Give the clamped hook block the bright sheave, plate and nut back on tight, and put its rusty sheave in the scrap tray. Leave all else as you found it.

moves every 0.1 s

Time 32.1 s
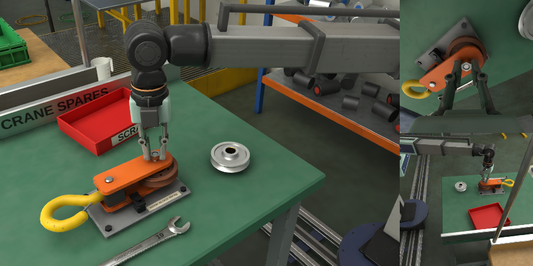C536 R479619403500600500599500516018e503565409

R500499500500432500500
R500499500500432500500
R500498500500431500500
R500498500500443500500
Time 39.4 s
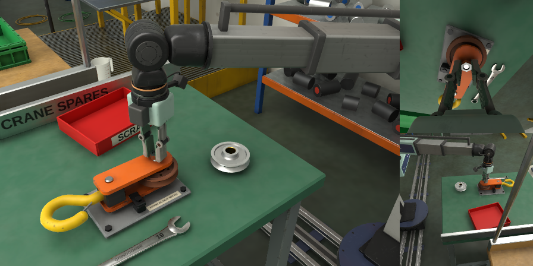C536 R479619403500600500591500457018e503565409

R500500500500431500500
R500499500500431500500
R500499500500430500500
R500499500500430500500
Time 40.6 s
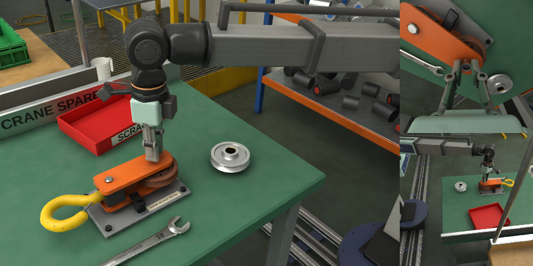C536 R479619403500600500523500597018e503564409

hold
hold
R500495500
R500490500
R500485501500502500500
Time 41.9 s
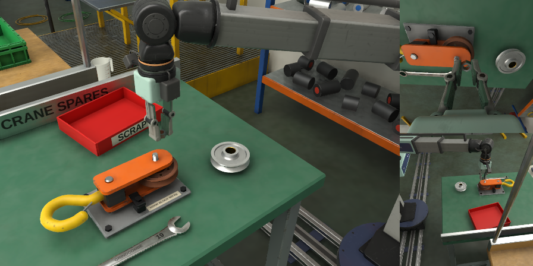C536 R482610410500600500579500562018e506557414

R510502519501558500500
R510503519501559499500
R511504519500559499500
R511506519500559500500
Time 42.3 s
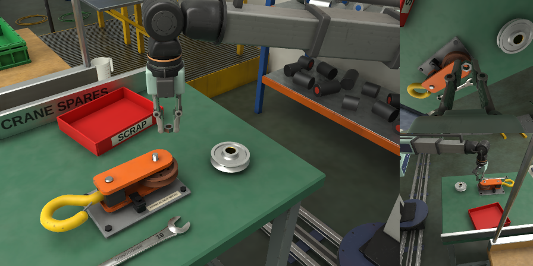C536 R486611416500600500600500497018e510558420

R511508519500559500500
R510510519500558500500
R510512519500557500500
R509514517500551500500
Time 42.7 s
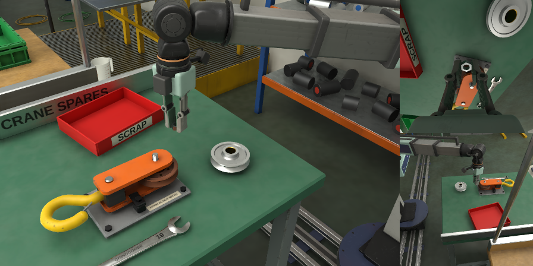C536 R489615423500600500576500435018e513561426

R508515514500545500500
R506515512500536500500
R505514510500530500500
R505515508500525500500
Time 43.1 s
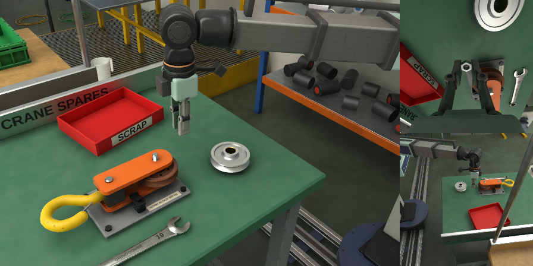C536 R491620427500600500543500410018e516565430

R504517507500523500500
R504521507500522500500
R503526507500520500500
R503532505500516500500
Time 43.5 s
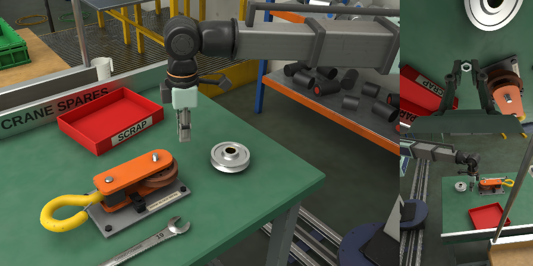C536 R493628429500600500519500402018e517571432

R502535504500512500500
R501532502
R501525501
R500518500
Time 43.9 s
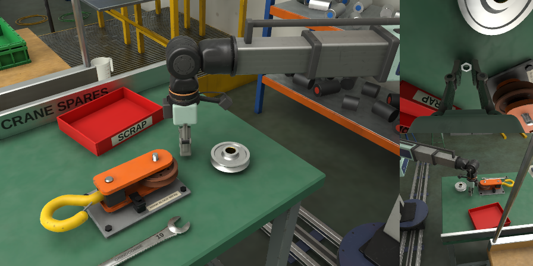C536 R493638430500600500511500401018e518580433

R500513500500500500516
hold
hold
hold
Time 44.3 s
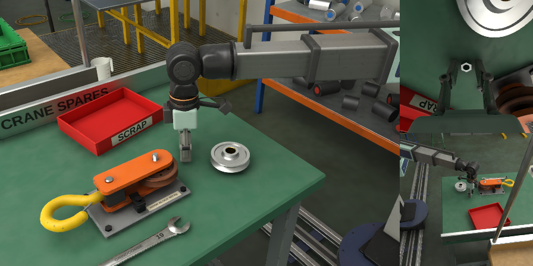C536 R493640430500600500511500401034e518583433

hold
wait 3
R500491500
R500481500500501500500
R499467499500504501500
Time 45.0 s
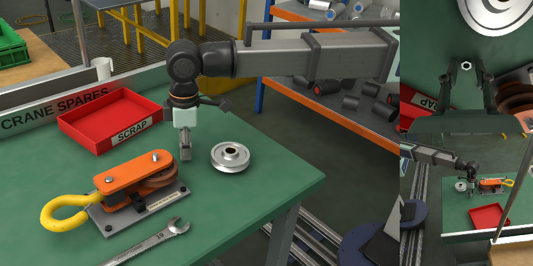C536 R493638430500600500511500401034e518581433

R498459497499508502500
R496459494498513502500
R494464492497517503500
R493472490497520503500
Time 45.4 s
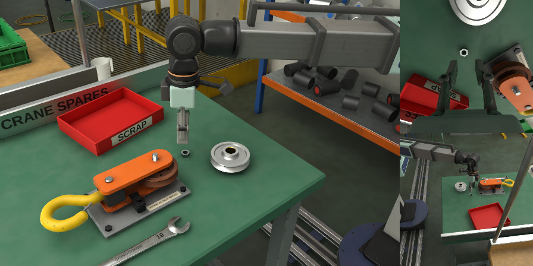C536 R492625428498600498498498400034e518570432

R493477490496522503500
R493482489496523503500
R492485489495524503540
R491486487494526503500
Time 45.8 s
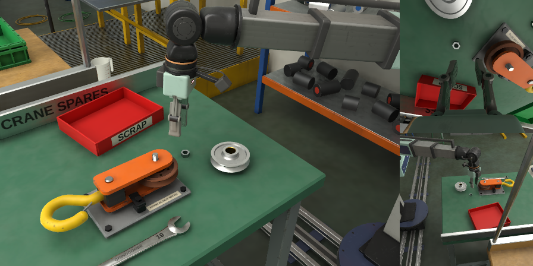C536 R490618425493600495471493404034e518564431

R490488486493531503500
R487488482490539504500
R484488478487548504500
R482489475483554503500
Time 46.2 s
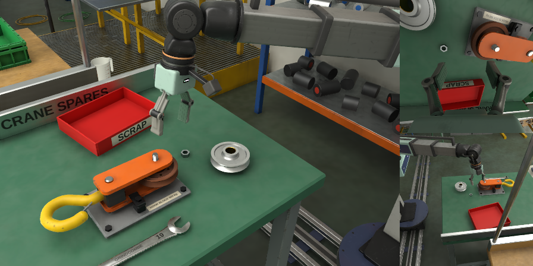C536 R485613419485598489435482426074e518561429

R481492473480557502500
R480495473478558500500
R480497472477558499500
R480498472475557497500
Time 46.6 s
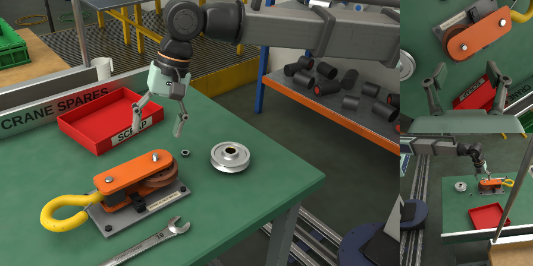C536 R479611410474594479405471489074e518561425

R480499472473556497500
R481500473472554496500
R482502475471550495500
R485507479475542495500
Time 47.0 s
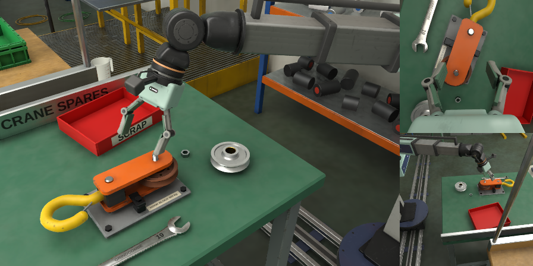C536 R472611400462588471418483555074e518564421

R488513484479532495500
R493519489487520497500
R496523494493511498500
R499525498
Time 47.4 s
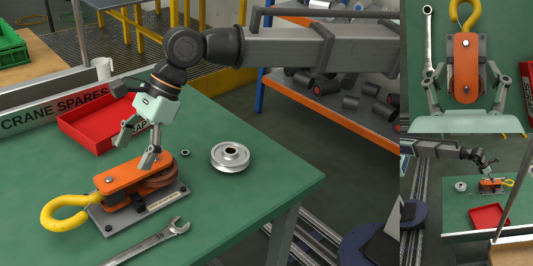C536 R469617396457584467438499578074e518571419

R500522500499501500460
R500515500499500500460
R500508500500500500460
R500502500500500500460
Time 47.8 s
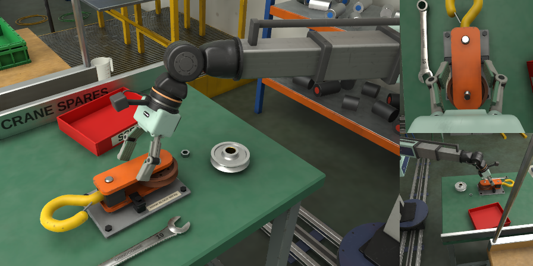C536 R469623396457584466439500579055e518576420

R500501500500500500460
R500501500500500500490
R500501500500500500490
R500501500500500500490
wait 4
R500495500
R500488500
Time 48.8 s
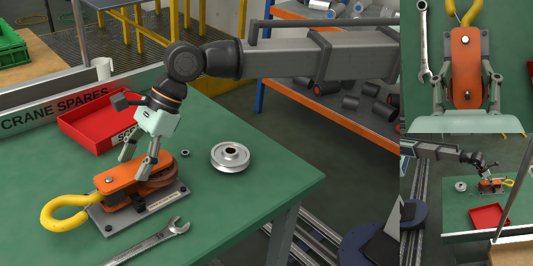C536 R469623396457584466439500579055e518576420

R500482500
R501478500
R503475500
R507474500
